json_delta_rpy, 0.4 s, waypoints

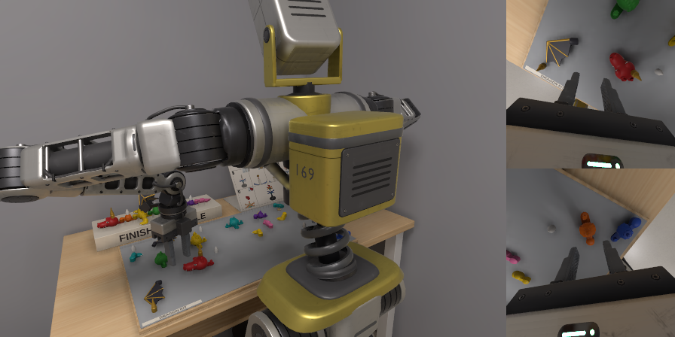R 255 -264 69, 0 1 -100, -79 -61 0, 42. L 277 221 94, 0 0 -100, 40 -92 0, 39. Base. Camera -405 377 516, 83 -48 -27, -51 -86 -4

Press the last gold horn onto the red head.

{"right": {"position": {"x": 0.0, "y": -0.1, "z": -0.1}}, "left": {"position": {"x": -69.2, "y": 94.1, "z": -25.1}, "rotation": {"roll": 0.2, "pitch": 0.2, "yaw": -8.3}}, "base": {"forward": 0.1, "left": -0.1, "turn_left": 0.0}}
